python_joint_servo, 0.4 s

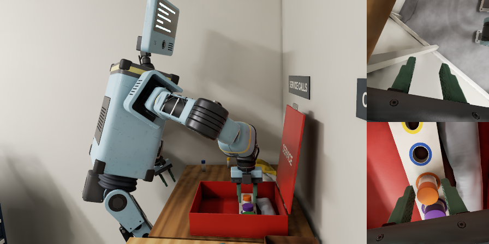R joints 71 85 -84 122 69 -64 -17, 318 -418 818, 1 1 -100, 85 -52 0, 43. L joints -17 32 -27 132 2 -61 -59, 202 182 707, 36 -21 -91, -91 13 -39, 39. Torso joints 461. Base. Camera -239 -1288 1285, 34 93 -16, 93 -36 -6
right.servo_j([1.242, 1.485, -1.464, 2.129, 1.203, -1.118, -0.300])
right.gripper.move(0.043)
left.servo_j([-0.304, 0.559, -0.465, 2.304, 0.030, -1.056, -1.028])
left.gripper.move(0.039)
torso.move(0.461)
base.move(0.000, 0.000, 0.000)

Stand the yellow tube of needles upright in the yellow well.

right.servo_j([1.271, 1.514, -1.428, 2.171, 1.245, -1.170, -0.307])
